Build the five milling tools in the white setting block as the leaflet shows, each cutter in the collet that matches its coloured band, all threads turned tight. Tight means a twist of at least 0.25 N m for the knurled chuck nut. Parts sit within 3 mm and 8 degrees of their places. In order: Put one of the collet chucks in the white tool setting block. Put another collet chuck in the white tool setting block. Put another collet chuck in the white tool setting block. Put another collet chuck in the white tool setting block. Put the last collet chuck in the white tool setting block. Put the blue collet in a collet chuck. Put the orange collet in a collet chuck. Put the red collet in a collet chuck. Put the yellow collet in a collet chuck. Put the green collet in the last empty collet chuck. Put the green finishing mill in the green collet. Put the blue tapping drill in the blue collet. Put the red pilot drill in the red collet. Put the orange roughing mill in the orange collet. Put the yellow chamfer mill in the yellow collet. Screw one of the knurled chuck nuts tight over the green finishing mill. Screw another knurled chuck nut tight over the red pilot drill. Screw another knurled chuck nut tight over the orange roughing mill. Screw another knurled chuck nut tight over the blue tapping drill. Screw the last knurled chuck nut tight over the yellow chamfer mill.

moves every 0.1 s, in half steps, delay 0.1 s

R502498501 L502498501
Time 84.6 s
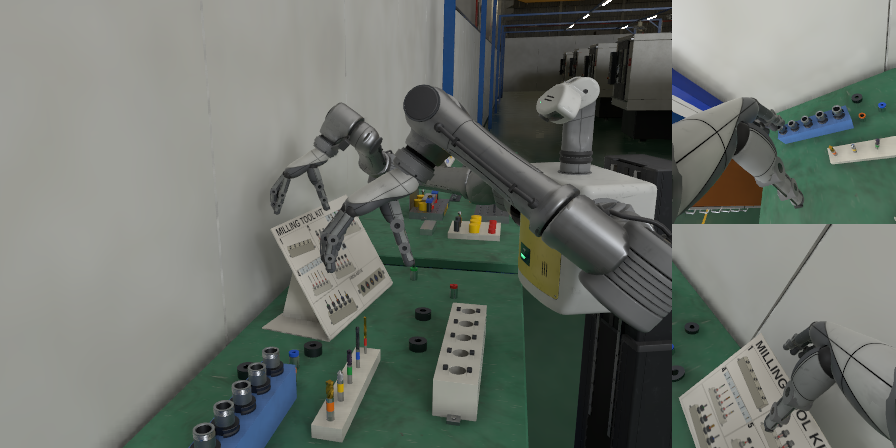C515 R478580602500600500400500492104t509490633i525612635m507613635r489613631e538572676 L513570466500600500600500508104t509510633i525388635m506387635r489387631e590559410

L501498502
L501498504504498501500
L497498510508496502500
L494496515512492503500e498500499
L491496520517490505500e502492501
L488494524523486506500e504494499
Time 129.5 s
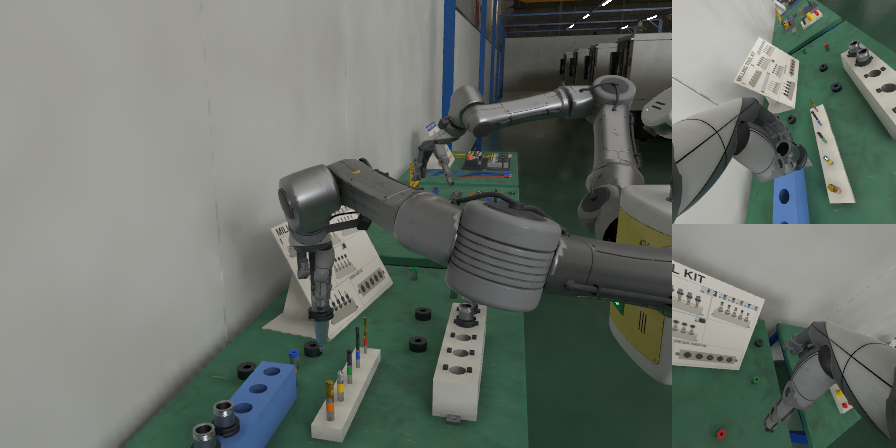C515 R566573649500600500440501580104t509490633i525612635m507613635r489613631e671522620 L497595492500600500497500400023t515469634i526430635m506429636r489453560e545547397

L599504557501538498500t501480494m500511495
L599506557501538498500t501480494
L598504554501538498500t500480494e488504538
L599504555501538498500t500480494e487504544
L599504555501538498500t500480494e485508550
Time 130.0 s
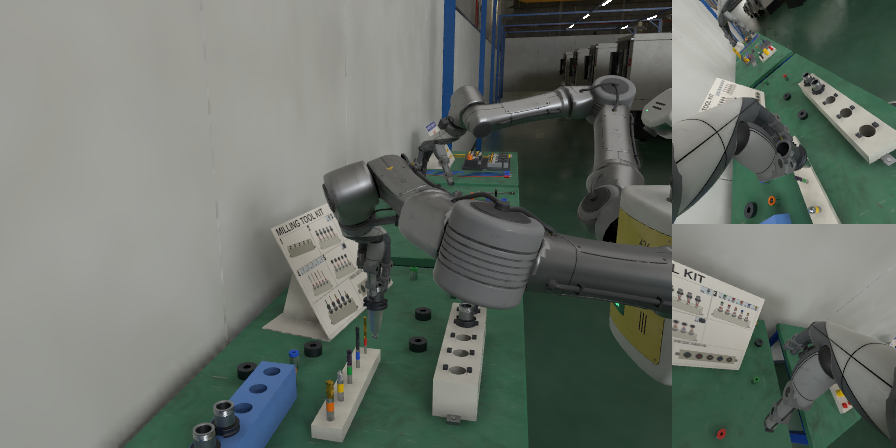C515 R565573649500600500440501580104t509490633i525612635m507613635r489613631e671522620 L522597507500600499463500407023t515469634i526430635m506429636r489453560e542548405

L598504554501538498500t500480494e486510554
L598504554502538499500t500480494e486510561
L596504554502538501500t500480494e489506567
L596508552500538500500t500480494e490510572
L594512551501536498500t500480494e491516576
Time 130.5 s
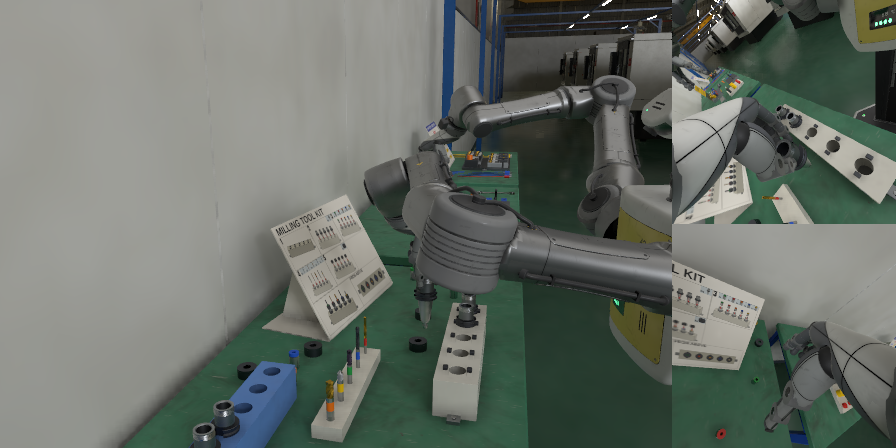C515 R566573649500600500440500580104t509490633i525612635m507613635r489613631e671522620 L548599522500600500433500426023t515469634i526430635m506429636r489453560e539550421

L584520544501534498500t500480494e494518573
L567526536500528500500t500480494
L542528521500518500500t500480494
L519524507502510499500t500480494
L505514497502504499500t500480494
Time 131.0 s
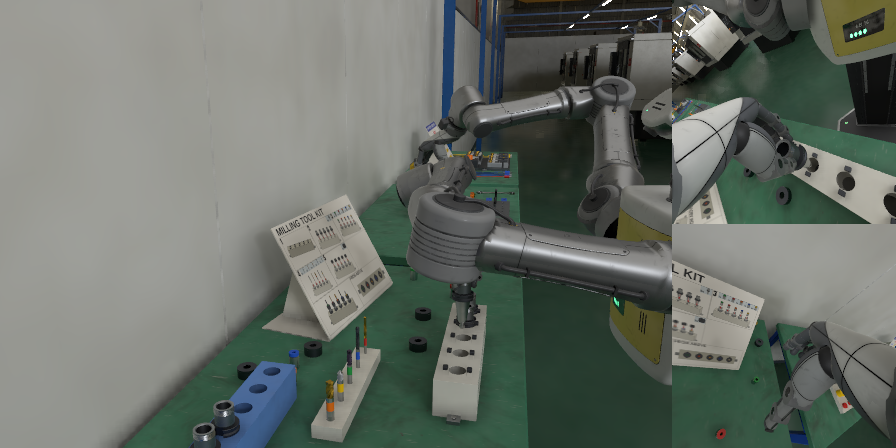C515 R566573649500600500440501580104t509490633i525612635m507613635r489613631e671522620 L565606532500600499417499445023t515469634i526430635m506429635r489453560e538555434

Lt500480494
Lt500480494
Lt500480494
Lt500480494
Lt500480494
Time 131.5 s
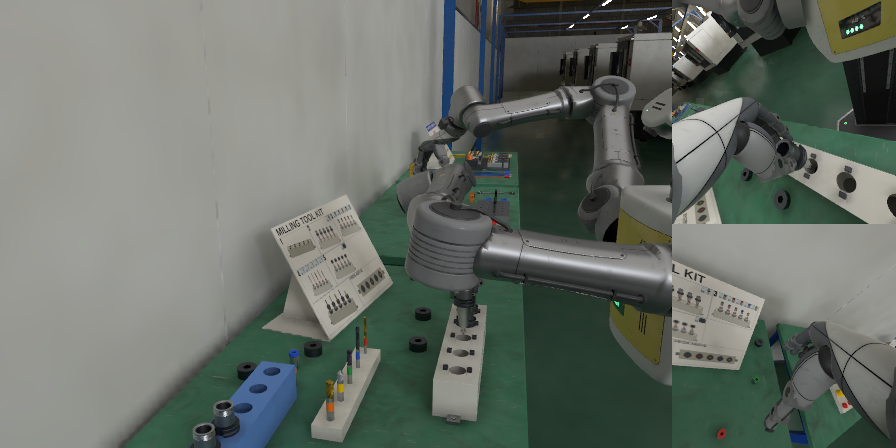C515 R566573649500600500440501580104t509490633i525612635m507613635r489613631e671522620 L565608532501600500416500445023t515469634i526430635m506429635r489453560e538555434

L503498497t500480494
L503514497t499480494
L505532497t499480494
L504544499t499480494
L503548497t499480493e497524503
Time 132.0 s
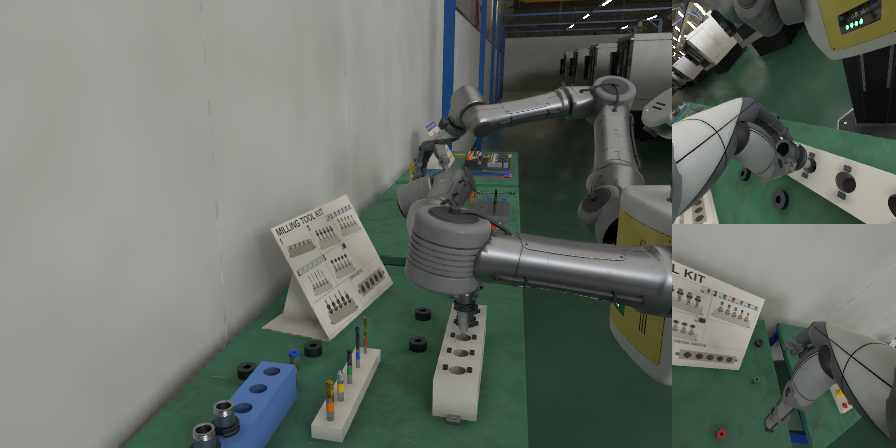C515 R566573649500600500440500580104t509490633i525612635m507613635r489613631e671522620 L565613532501600500416500445023t515469634i526430635m506429635r489453560e537559434

L503550497t499480493e498522508
L503548497t499480494
L503540497t499480494
L502530499t499480494
L502516499t499480494
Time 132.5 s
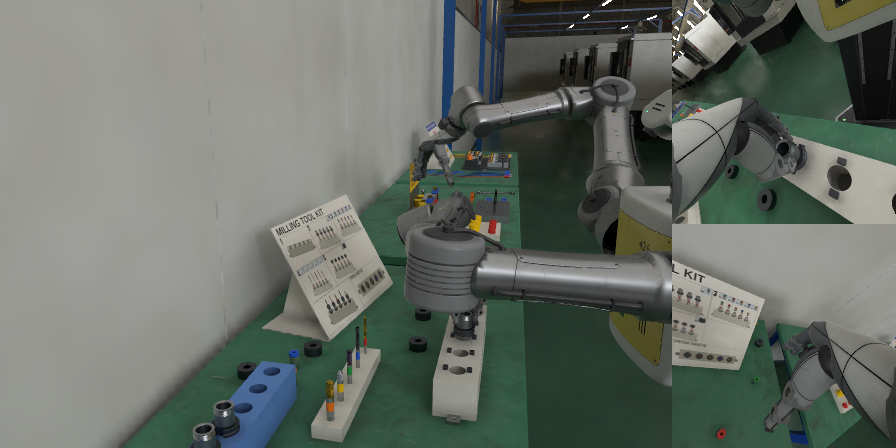C515 R566573649500600500440501580104t509490633i525612635m507613635r489613631e671522620 L565626531501600500416501445023t515469634i526431635m506429635r489453560e537566434

Lt499480494
Lt499479493m500510496
Lt499479493
Lt499479493
Lt499480493
L502496499t499480494i498510497
Lt499480494
Lt499480494
Lt499479494
L503498497t499482495i499509498m500509497
Lt499493498i499504499m500504499
Lt500501500i500499500m500499500
hold
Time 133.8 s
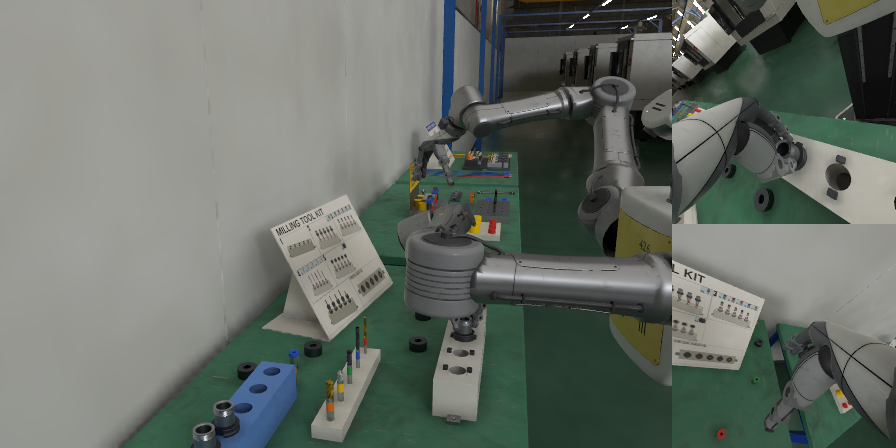C515 R566573649500600500440500580104t509490633i525612635m507613635r489613631e671522620 L565627532501600500416500445027t515471634i526429636m506428636r489453560e537566434

Li500499500
L501500498t500500499i500499500m500499500
Lt500502500i500498500m500498500
Lt499506500i500493500m500494500r500501502
Lt499508500i499489499m500491499r500503506
Lt499506500i499492500m500494500r500503507
Li500497500r500502507
Lr500501505
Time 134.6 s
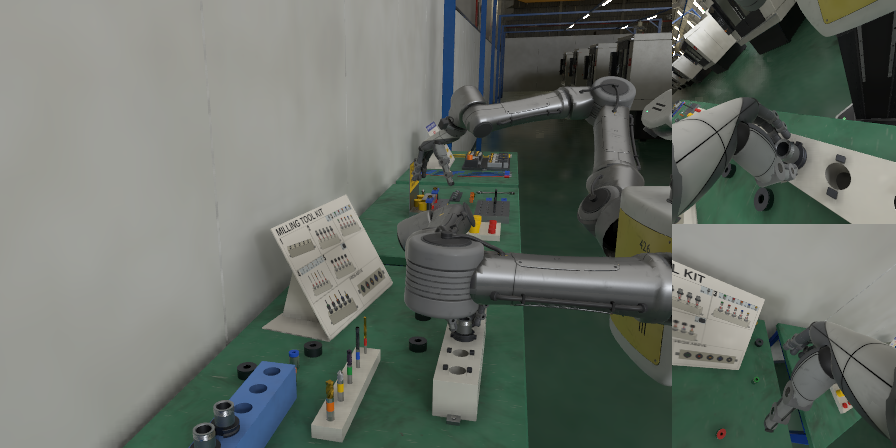C515 R566573649500600500440501580104t509490633i525612635m507613635r489613631e671522620 L565628532501600500416500445044t514479634i525419635m506419635r489456566e537566434

L503496497t500501500i501500500r500500504
L503480497i500499500m500499500
L501460496
L490452489500494500500
L476454479500486500500
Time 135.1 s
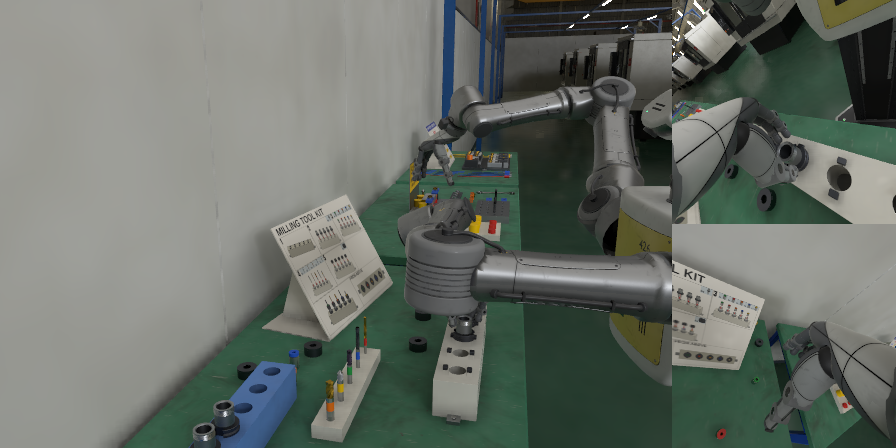C515 R566573649500600500440501580104t509490633i525612635m507613635r489613631e671522620 L565622531500600500416500445045t514480634i526418635m507418636r489456571e537563433

L452462463500476500500e502472451
L429472447500468500500e505472431
L415482437500464500500e507488419
L410490431500462500500e509492424
L408494431500462500500
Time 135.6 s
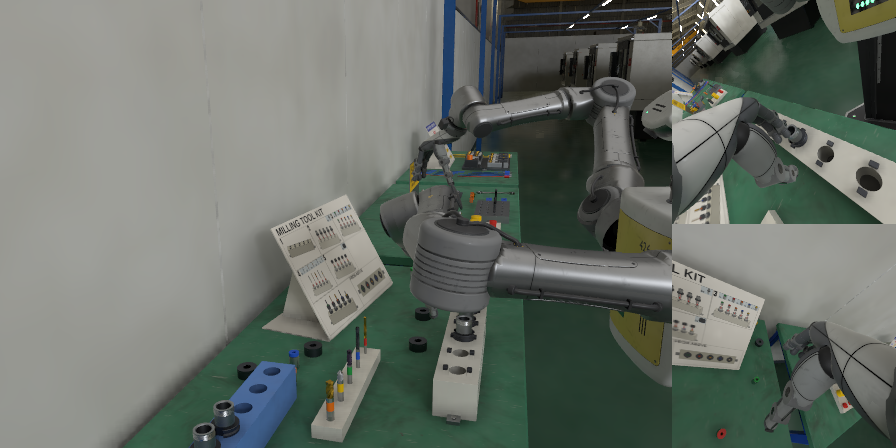C515 R566573649500600500440500580104t509490633i525612635m507613635r489613631e671522620 L548615520501600500433501425045t514480634i526418635m507418636r489456571e539557414

L410498433499464502500
L410498433499464502500
L410500431500462500500
L410500431500462500500e514496454
L410500433499464502500e514492460
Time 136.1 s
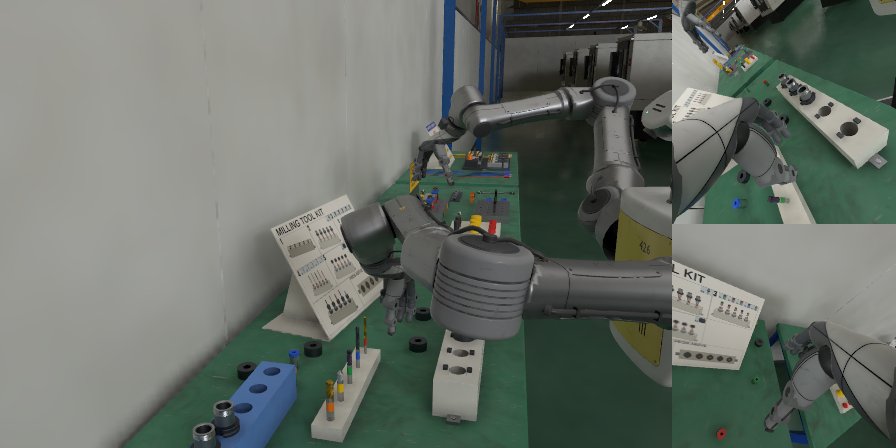C515 R566573649500600500440501580104t509490633i525612635m507613635r489613631e671522620 L523615502501600501463501407045t514480634i526418635m507418636r489456571e543557397

L408498433498464501500e512496468
L410500433499462502500e512500470
L410500433499462502500e511500474
L410500431499462502500e509498480
L410498431499464502500
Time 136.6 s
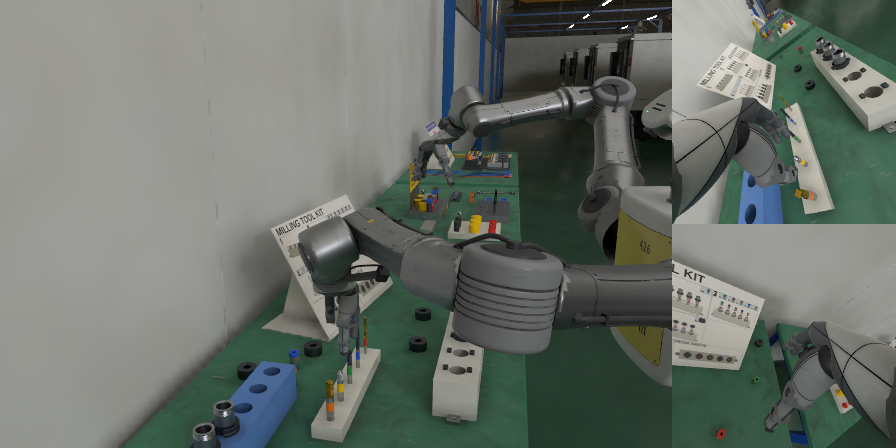C515 R566573649500600500440500580104t509490633i525612635m507613635r489613631e671522620 L498615485501600500496500400045t514480634i526418635m507418636r489456571e546557389

L410498433499464502500
L410500433499462502500
L408502433499462502500
L410504433499462502500e493506511
L410508433499462502500e491502518
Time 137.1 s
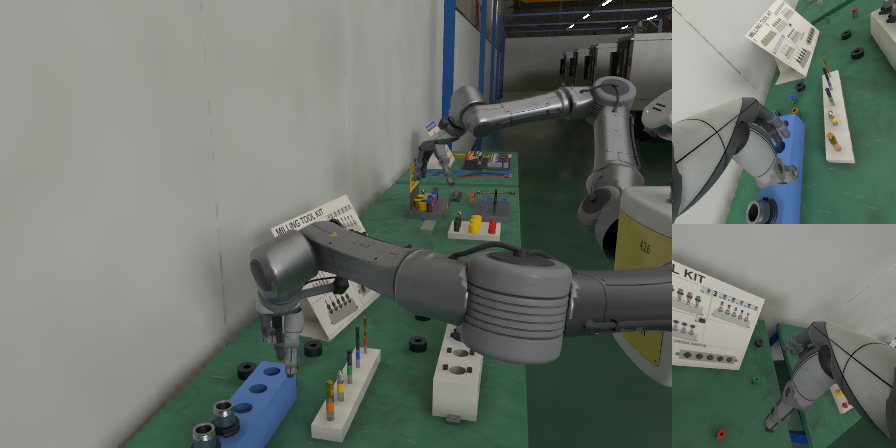C515 R566573649500600500440500580104t509490633i525612635m507613635r489613631e671522620 L474616467501600501530500405045t514480634i526418635m507418636r489456571e546558388

L417512437499464502500
L425520445499468502500
L448530462499476502500
L473540478498486501500
L492540492498492501500
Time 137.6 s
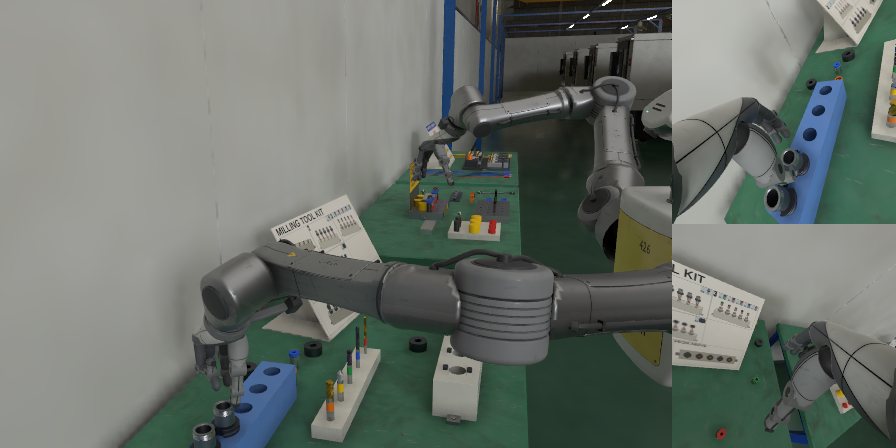C515 R566573649500600500440500580104t509490633i525612635m507613635r489613631e671522620 L455621454501600501555500417045t514480634i526418635m507418636r489456571e544562392

L501536498
L504522499
L504508501
hold
hold
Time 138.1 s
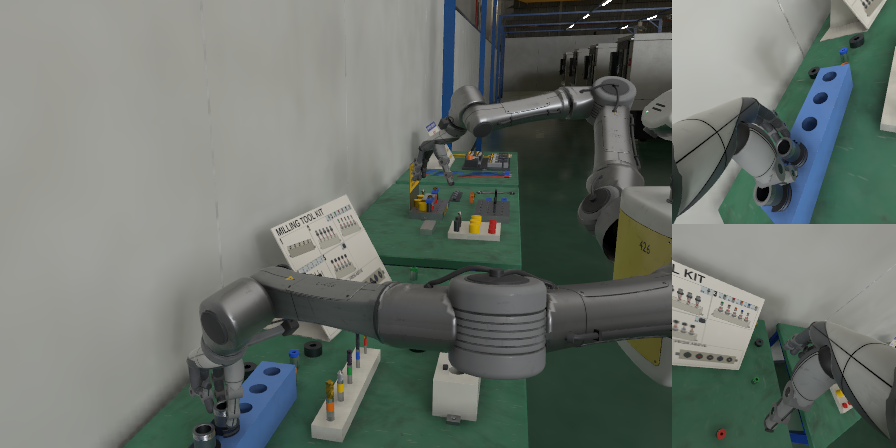C515 R566573649500600500440500580104t509490633i525612635m507613635r489613631e671522620 L454628453501600500557500418045t514480634i526418635m507418636r489456571e544565392

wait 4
L502498499
hold
hold
L502498501
L504498501t500499500i500502500m500502500
L504498501t501495500i500505500m500506500
Lt501492501i500509500m500509500
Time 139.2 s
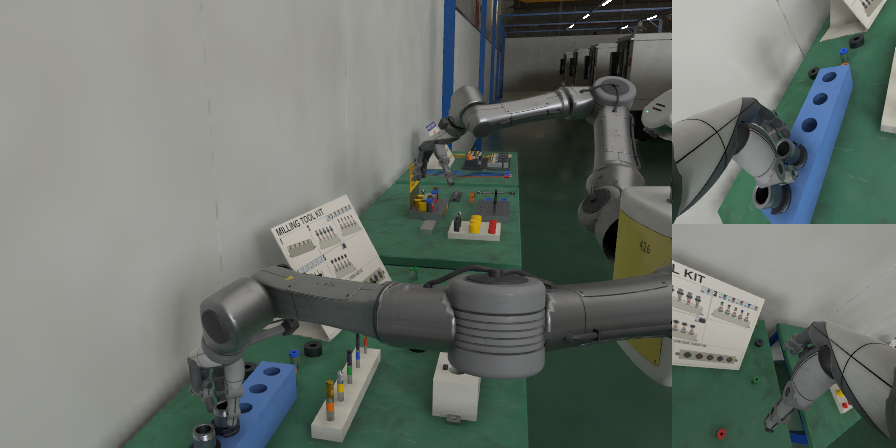C515 R566573649500600500440501580104t509490633i525612635m507613635r489613631e671522620 L454628454501600500557499418044t514479634i526419635m506419636r489456571e544565392

Lt502490501i500510500m500511500
Lt502491500i500505500m500506500
Lt501496500i500505500m500506500
Lt500496499i499502500m500503499
Lt501488496i499506498m500507497r500500498
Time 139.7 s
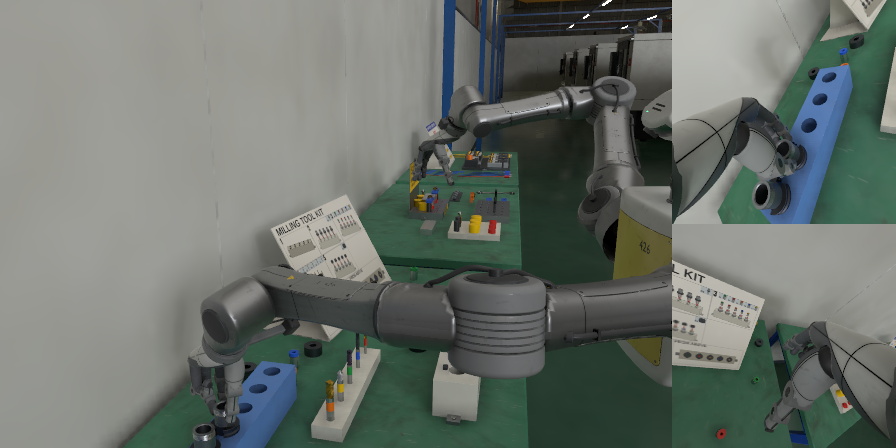C515 R566573649500600500440500580104t509490633i525612635m507613635r489613631e671522620 L454628454501600500557500418026t515471635i526429636m507429636r489456571e544565392

Lt502480493i498509497m500510495r500500497
Lt502478493i499510497m500511495r500500497
L502494499t502478493i499510497r500500497
L502482499t501482495i499508498m500509497r500500497
L502466499t501482495r500500497
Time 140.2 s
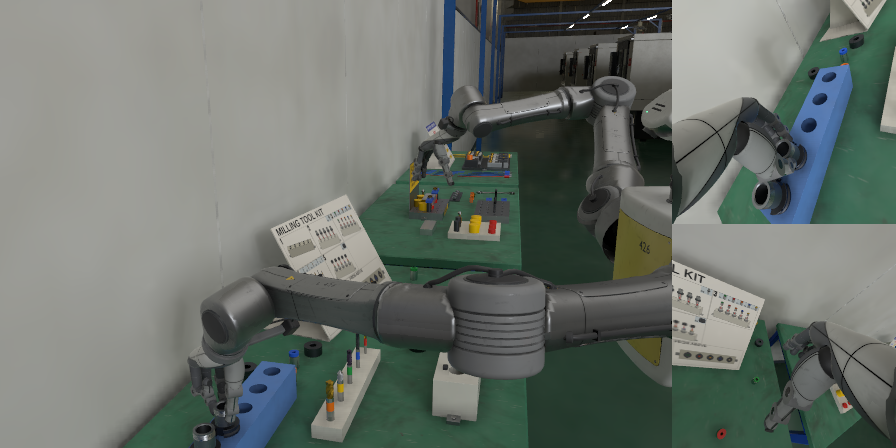C515 R565573649500600500440501580104t509490633i525612635m507613635r489613631e671522620 L454627454501600500557499418024t515470634i526430635m507429635r489456567e544565392

L502448499t501480494i498509497m499510496r500500497e503476505
L504436499t502479494i498510497m499511496r500499497e502468507
L505434497t502479494r500499497e500470508
L503434497502502501500t501479493r500499497e500478508
L506430500502510501500t501479493e498476514
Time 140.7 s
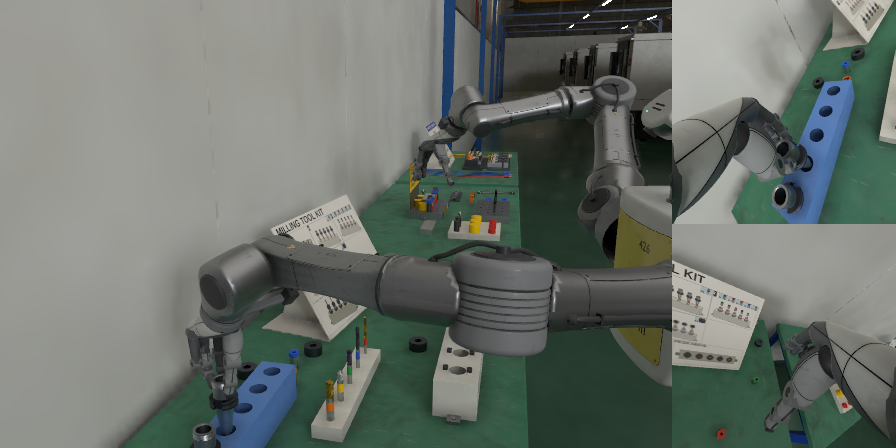C515 R566573649500600500440500580104t509490633i525612635m507613635r489613631e672522619 L454613454500600500557500418023t515469634i525430635m506429636r489455562e545557392

L515424506500518500500t501479493r500499498
L536424520500528500500t501479494
L562432533500534500500t501480494m500511495r500499499
L580450541500536500500t501480494
L591466546500538500500t501479493e510484486
